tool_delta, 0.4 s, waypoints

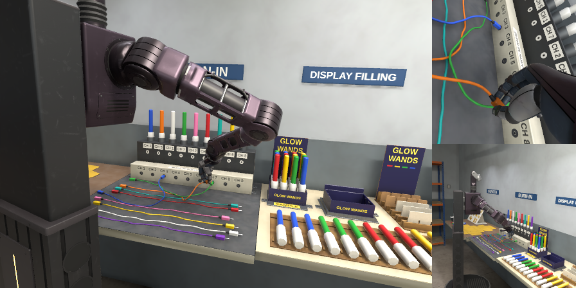R -18 348 928, 19 97 18, -60 -3 80, 7, tips 12 28 104, 20 48 105, 5 48 106, -8 35 47, -18 35 43. Base. Camera 421, 1 20 98, 100 -5 0

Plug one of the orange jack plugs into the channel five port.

R543571488490502451493t501513495i499495498m499493496r500500500l500500500
